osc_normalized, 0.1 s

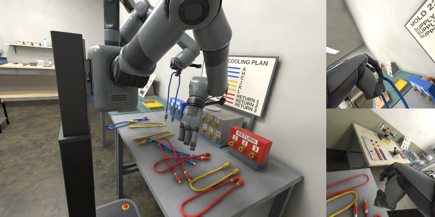R 243 -359 996, 0 0 -100, -77 -64 0, 13, tips 17 26 107, 26 67 109, 6 44 75, -13 40 67. L 438 91 1201, 22 60 -77, -23 -73 -64, 0, tips 17 -36 108, 24 -52 109, 6 -45 63, -14 -43 56. Base. Camera -91 -737 1279, 46 83 -30, 88 -46 8

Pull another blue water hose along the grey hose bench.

[0.000, 0.000, 0.000, 0.000, 0.000, 0.000, 0.73, 0.000, 0.000, 0.000, 0.000, 0.000, 0.000, 0.000, 0.000, 0.000, 0.000, 0.000, 0.000, 0.007, 0.066, -0.006, -0.042, 0.012, 0.105, 0.99, 0.000, 0.000, 0.000, 0.000, 0.000, 0.000, 0.000, 0.000, 0.000, 0.000, 0.000, 0.000, 0.000, 0.000, 0.000]
